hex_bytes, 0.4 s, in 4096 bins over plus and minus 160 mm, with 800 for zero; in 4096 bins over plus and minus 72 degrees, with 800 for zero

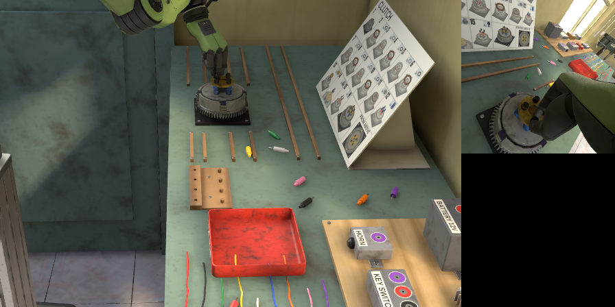R -16 707 1529, 5 100 3, 54 0 -84, 0, tips 16 37 123, 16 57 124, 7 44 71, -10 40 63. Base. Camera 814, 2 53 85, 100 -3 0

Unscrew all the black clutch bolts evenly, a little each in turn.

80E8097F881C7AB358FFF7F27D78177F083181F8018007CA8008077D9800800800
